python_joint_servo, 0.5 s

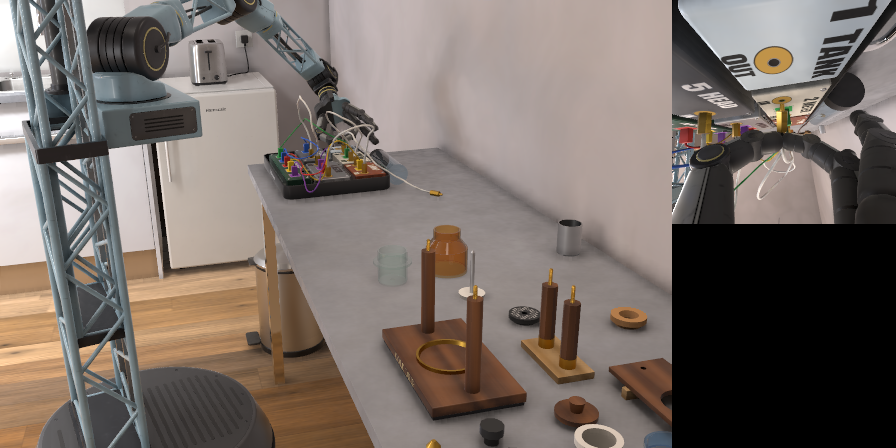R joints -46 76 -21 57 -17 89 63, 713 291 92, -15 -81 -57, 94 -29 18, 0, tips 0 -13 159, 30 95 176, 0 6 162, -30 95 176. Torso joints 576. Base. Camera -250 -1659 599, 41 85 -33, 90 -44 -3
arm.servo_j([-0.809, 1.334, -0.365, 1.002, -0.291, 1.559, 1.092])
arm.gripper.move(0.000)
arm.move_thumb(0.000, -0.013, 0.159)
arm.move_index(0.030, 0.095, 0.176)
arm.move_middle(0.000, 0.006, 0.162)
arm.move_ring(-0.030, 0.095, 0.176)
torso.move(0.576)
base.move(0.000, 0.000, 0.000)

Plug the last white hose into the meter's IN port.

arm.servo_j([-0.808, 1.341, -0.365, 0.993, -0.290, 1.562, 1.092])
arm.move_thumb(0.000, -0.008, 0.156)
arm.move_index(0.030, 0.097, 0.175)
arm.move_middle(0.000, -0.002, 0.157)
arm.move_ring(-0.030, 0.097, 0.175)
